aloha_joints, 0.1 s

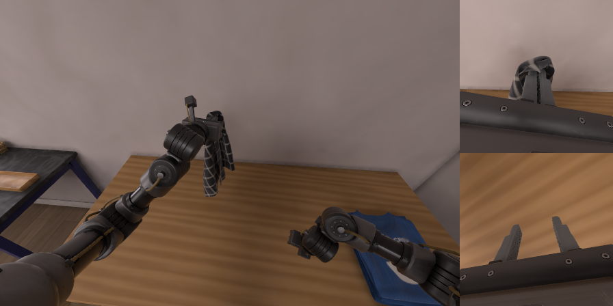R joints 41 36 -70 109 -76 -59 160, 449 -220 926, 37 0 -93, -26 -96 -10, 51. L joints 42 17 -39 120 13 -79 25, 654 130 1333, 96 -14 -25, -15 -99 -1, 2. Torso joints 945. Base. Head 7 41. Camera 134 10 1648, 75 9 -66, 12 -99 0
[0.739, 0.298, -0.678, 2.101, 0.229, -1.374, 0.432, 0.02, 0.713, 0.627, -1.214, 1.904, -1.323, -1.027, 2.801, 0.46, 0.945, 0.000, 0.000, 0.000, 0.122, 0.721]

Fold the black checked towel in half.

[0.737, 0.297, -0.675, 2.101, 0.228, -1.373, 0.431, 0.00, 0.696, 0.598, -1.209, 1.891, -1.237, -0.992, 2.672, 0.46, 0.945, 0.000, 0.000, 0.000, 0.122, 0.721]
